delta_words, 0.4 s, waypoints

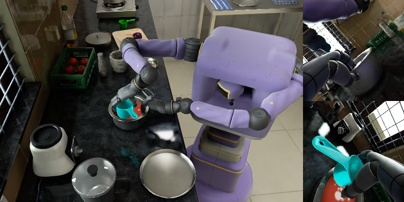R -114 759 821, -9 97 22, -98 -4 -19, 71, tips 15 -2 106, 26 84 106, 7 84 106. L -28 826 864, -61 78 12, 77 62 -14, 2, tips 17 -31 105, 26 -48 107, 7 -48 107. Camera 899, 0 66 75, 100 0 0

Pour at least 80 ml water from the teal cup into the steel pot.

R right 0 close 15t502530501i500473497m500483499 L right 1 near 1 tipleft 1 open 19t500515500i500485500m500487500
